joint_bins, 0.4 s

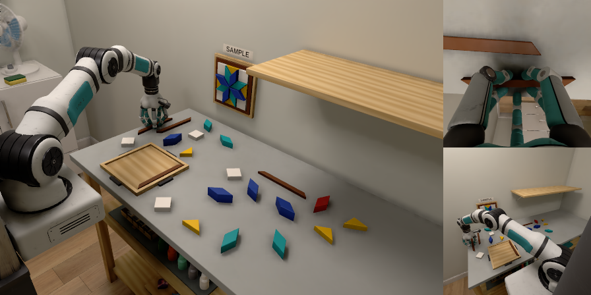R joints -31 65 49 0 65 -98, 678 377 16, 0 0 -100, -63 77 0, 37, tips 0 -27 147, 26 -9 147, 15 22 147, -15 21 147, -26 -7 147. Torso joints 622. Base. Camera -114 -735 722, 64 56 -52, 68 -73 4

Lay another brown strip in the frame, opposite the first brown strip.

128 126 129 128 129 128 27 128 130 127 124 129 126 126 125 126 130 125 126 131 128 126 128 128 128 128
